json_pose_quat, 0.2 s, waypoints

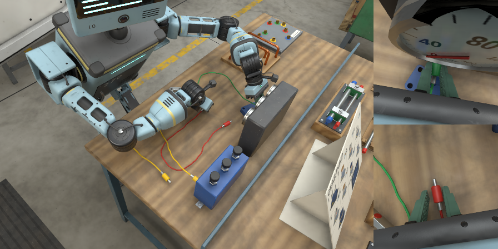R 441 191 15, -4 52 -85, 100 8 0, 27. L 637 342 57, 53 2 -85, 6 -100 1, 16. Base. Camera 899 -490 928, -38 48 -79, 72 69 6
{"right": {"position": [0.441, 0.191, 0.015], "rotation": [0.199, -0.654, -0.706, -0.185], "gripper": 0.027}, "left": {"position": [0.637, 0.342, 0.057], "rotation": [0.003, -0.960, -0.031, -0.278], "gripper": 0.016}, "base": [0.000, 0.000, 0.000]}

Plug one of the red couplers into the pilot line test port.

{"right": {"position": [0.448, 0.184, 0.025], "rotation": [0.193, -0.691, -0.669, -0.193], "gripper": 0.000}, "left": {"position": [0.636, 0.342, 0.057], "rotation": [0.002, -0.961, -0.030, -0.276], "gripper": 0.000}}
